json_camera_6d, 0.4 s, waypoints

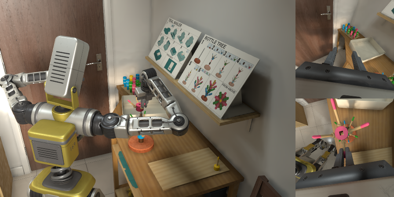R -20 36 1444, -13 71 69, 91 -19 37, 7. L -417 -120 1627, 32 1 95, 93 18 -32, 46. Base. Camera 1047, 1 -88 -47
{"right": {"position": [-0.020, 0.036, 1.444], "rotation": [-0.389, -0.674, 0.627, 0.912, -0.185, 0.366], "gripper": 0.007}, "left": {"position": [-0.417, -0.120, 1.627], "rotation": [0.178, -0.983, -0.046, 0.931, 0.183, -0.316], "gripper": 0.046}, "base": [0.000, 0.000, 0.000]}

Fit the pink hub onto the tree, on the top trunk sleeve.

{"right": {"position": [-0.014, 0.038, 1.480], "rotation": [-0.399, -0.670, 0.625, 0.908, -0.197, 0.369], "gripper": 0.000}, "left": {"position": [-0.417, -0.120, 1.627], "rotation": [0.178, -0.983, -0.046, 0.931, 0.183, -0.316], "gripper": 0.046}, "base": [0.000, 0.000, 0.000]}
